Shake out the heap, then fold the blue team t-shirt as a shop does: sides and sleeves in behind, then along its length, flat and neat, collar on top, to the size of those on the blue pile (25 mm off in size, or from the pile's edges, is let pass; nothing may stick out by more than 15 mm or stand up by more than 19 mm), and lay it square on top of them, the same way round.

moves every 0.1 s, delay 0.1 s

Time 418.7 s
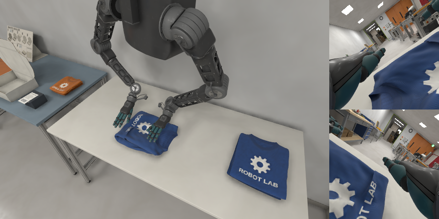C544 R437722452488596475458473414030t556604574i527644597m504655600r483645598e397625528 L488725427481591464543540581030t555396575i527356597m504347603r482355598e561629425

R500519501r500502498e499520501 L500519500e501521500
R500513500e497518502 L500513500e504519499
R500506500r499502497 L501506500
Rr499502498
hold
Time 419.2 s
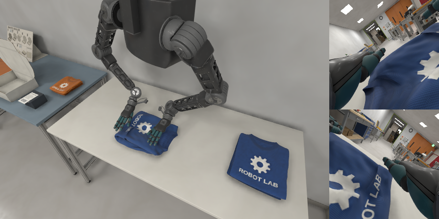C544 R437727452488596475458472414030t556604574i527644597m504655600r482644599e396632529 L488731426482592464543540581030t555396575i527356597m504347603r482355598e562636424

hold
hold
R500504500r500499500 L500504500
R501507500 L499508499
R501509500r500499501 L499510499
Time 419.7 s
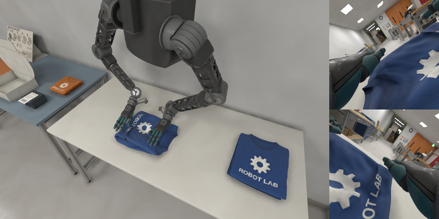C544 R437729452488596475458473413030t556604574i527644597m504655600r482645597e397632529 L488732427481592464543540581030t555396575i527356597m504347603r482355598e562636424

R501511499 L499511498
R501512500 L499513499
R501512500 L499513499
R501513500 L500514499
R501514500 L500514498
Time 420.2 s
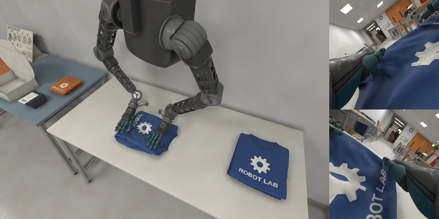C544 R437734452488596475458472414030t556604574i527644597m504655600r482645597e399635527 L488738426481591464543540581030t555396575i527356597m504347603r482355598e557638425

R502513499 L499514498
R502513500 L499514499500500500500
R502512500 L499513499
R501511500 L499512500
R500510500 L500511499
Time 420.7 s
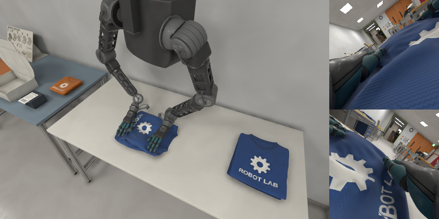C544 R438742452488596475458472414031t556604574i527644597m504655600r482645597e404638524 L487746425481591464543541581030t555396575i527356597m504347602r482355597e550641426

R500508500 L499509499i500501500
R499505500 L500506499i500501500
R498502501
R497501502i500499501 Li500502502m500501501
R496501503r501499501
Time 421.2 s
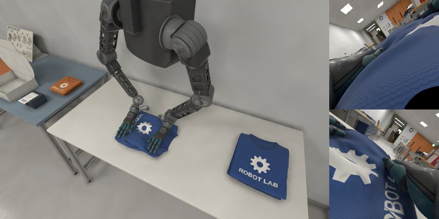C544 R438744452488596475458472414031t556604574i527644596m505656600r482645597e405639523 L487748425481591463543542580031t555396574i527355594m504346601r482355597e547642427

R495501503m499499501 Li500503503
R495501503 Li500503504
R495501502i499499502m499498501 Li499503504r500501502
R495501502m499496503 Li499504505m500502502
R495500503i499498502m499496503 Lr500502502
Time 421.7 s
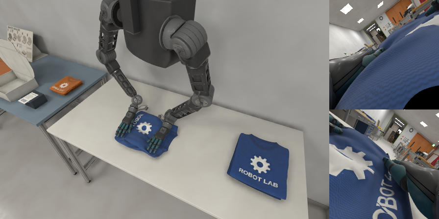C544 R435744453488596475458472413031t556604574i527644596m505655600r483644598e404638523 L487748425481591463543542580031t555396574i527355595m504346601r482354596e547642427

R495500503m499496503
R495501503m499496504 Li499504505
R496501503m499498503
R496501503m499498503 Lm500501502
R497501502 Lt500500499i499504505
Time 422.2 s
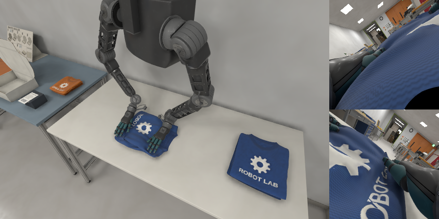C544 R433744454488596475459472413029t556604574i527643597m505653602r483644598e402637524 L487748425481591463543542580030t555396574i527356596m504346601r482355597e547642427

R498501501i499499501m498497504
R499501501t499500500 Li499505505
Rm498498503 Lm500502502
Ri498499501 Lt500500501
hold
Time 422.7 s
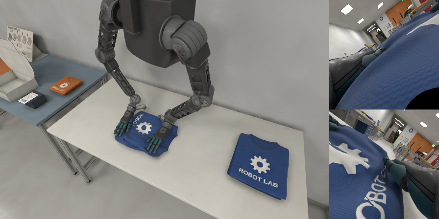C544 R432744454488596474459472414029t555604574i527643597m504653603r483644598e402637525 L487748425480591463543542580030t556396574i527356596m504347602r482355597e547642427

hold
Rt500500501m500499502 Lr500502502
hold
Rm500498501 L501502501m500501501
R501500501502500499500m500500499e496500498 L502499501i499504505
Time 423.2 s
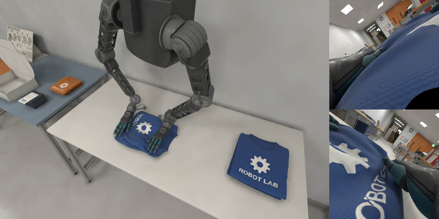C544 R432744454488596474458472414030t556604575i526643596m504653603r483644598e402637525 L487748425480591463543542580029t556396574i527357596m504347602r482356598e547642427

R501499501503500499500t501500500i500499502 L503496501502502499500m501501501r501501501
R501498501504500498500 L503494500502503499500
R502497501505500497500t499500500 L504492500502503499500m501500500
R501497501506500497500t497501500m501501497 L503491500501503499500i500502502m500499499r500499500
R501498501506500497500i500499501m501502496 L504491499501503499500r499499499
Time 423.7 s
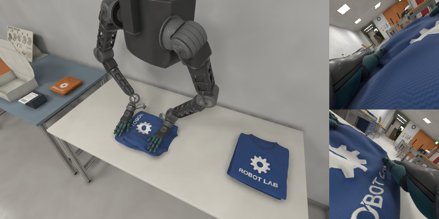C544 R433743455490597480458477412030t557603575i526644597m504652604r483644598e400636525 L488745425480592465546540579028t556396574i526359600m505347603r483356598e552641425

R502498500506500497500t499501500m501501497 L505490499501504499500i500500499
R502497500505500497500m501502496 L505489499501504500500i500498497
R502497500505500497500t501500500m501503494 L505490498501504500500i500497497
R502497501505500497500t501500500m501504493 L506490498501504500500i500497497
R502498500505499498500m501505491 L510490496501507499500
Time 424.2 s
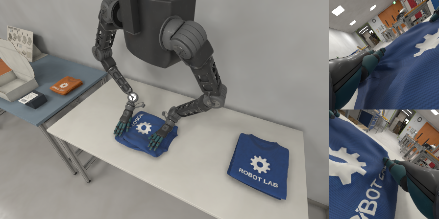C544 R433741455494599487457486411030t556604575i526644597m504655601r483644598e397634526 L490740424479593469552538577029t556396574i526357598m505347602r482355598e560638420

R502498500504499498500t501500500m501505490 L514489494502511498500
R501499499t499500500m500505490 L518489491503515496500
Rt501500500i501498501m500500498 L521489490503517496500
R500501500501500500500t499500500m499497504 L521490488503518496500
Rm500496508 L521492486503519496500
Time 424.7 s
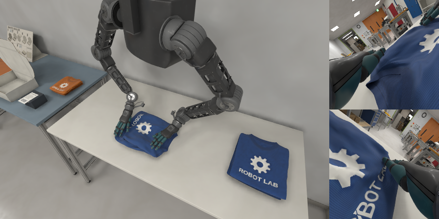C544 R434740456496600491457491410033t557604574i526643597m505659592r483644598e396633526 L499734421478595478571531563030t556396574i526356597m505347602r482355598e572631407

Rt499500500m500497506 L520493485504519495500
Ri500498502m500496506 L519494485504518495500
L517496486503517496500
Ri500498503m500496504 L516499487502516496500
Rm500497504 L514500487502515496500
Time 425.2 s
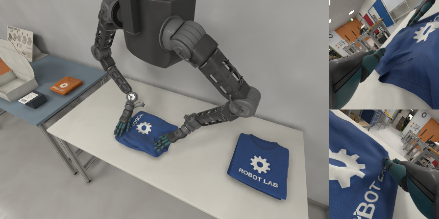C544 R434740455496600491457491410030t556604574i527643596m504655600r483644598e396633526 L510731414481598491590521538030t556396574i526356597m505347602r482355598e580619387

Rm500497503 L511501487501514496500
Ri501499502m500497504 L510502488501513496500
L508503489501513496500
L508504490500512496500
Ri500499501m500497503 L506504490500511497500
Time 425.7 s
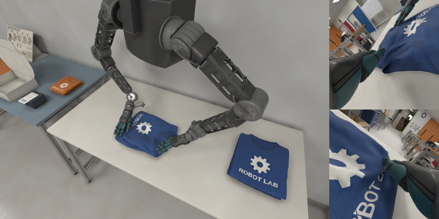C544 R434740455496600491457490410030t556604574i527643598m504654601r483644598e396633526 L516732408487599497598513514030t556396574i526356597m505347602r482355598e580612376

Rm500496503 L505504491501510497500
L504504491501510497500
Rm500497503 L504503492501509497500
L503503494500508498500
Ri500499500 L502502496500505499500
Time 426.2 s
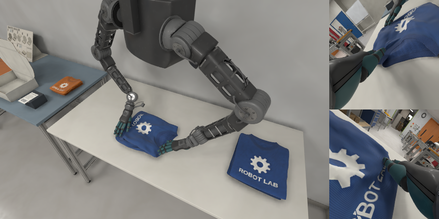C544 R434740455496600491457490410030t555604574i527643597m504653601r483644598e396633526 L519734403492600500600508495030t556396574i526356597m505347602r482355598e578609370

Rm500497504
Ri500499500
Ri500500501 L500500500
hold
R501501500
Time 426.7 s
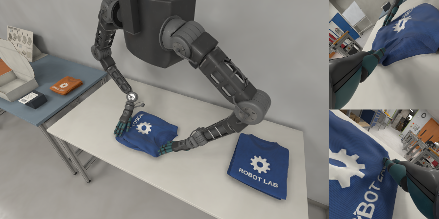C544 R434740456496600491457490410030t555604574i527644597m504653602r483644598e396633526 L519734402493600500599507493030t556396574i526356597m505347602r482355598e578609369

hold
Rm501497503 L500502500
L501504500
L501506499
L501507499
L501508500
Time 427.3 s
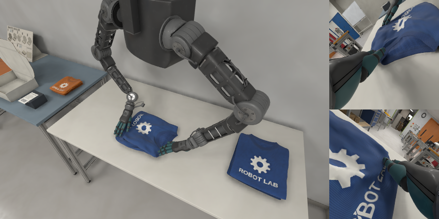C544 R434740455496600491457490410030t555604574i527644597m504653602r483644598e396633526 L519736402492600500599508493030t556396574i526356597m505347602r482355598e577611370

L502508500
L502507500
L501507499
Rm501497504 L501506499
L501505499
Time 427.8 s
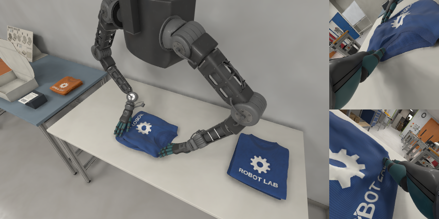C544 R434740455496600491457490410030t555604574i527644597m504653602r483644598e396633526 L520740402492600500599508493030t556396574i526356597m505347602r482355598e575613371

Ri499499500 L502503500
L503501500
L504500498
Ri500499501 L504500498
Rm501497503 L504501498
